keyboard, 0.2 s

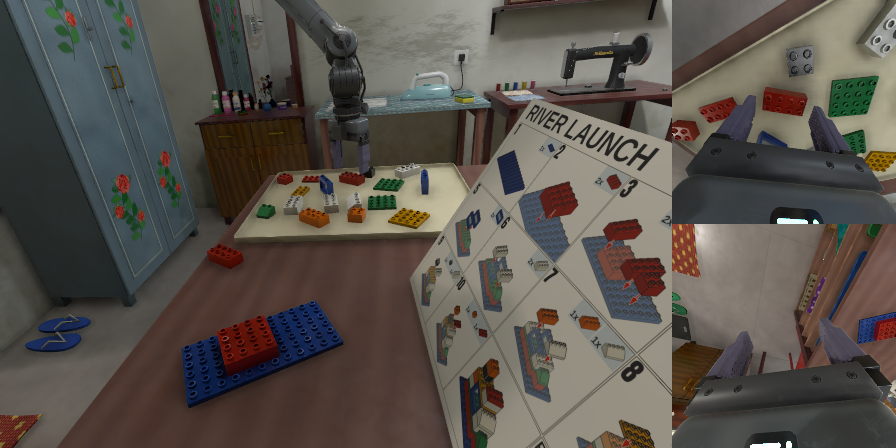R -483 138 384, 0 100 0, 94 0 35, 94. L 13 301 936, 0 100 0, 75 0 -66, 75. Base. Camera 351, -4 45 89, 100 9 0

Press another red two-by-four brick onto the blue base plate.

-
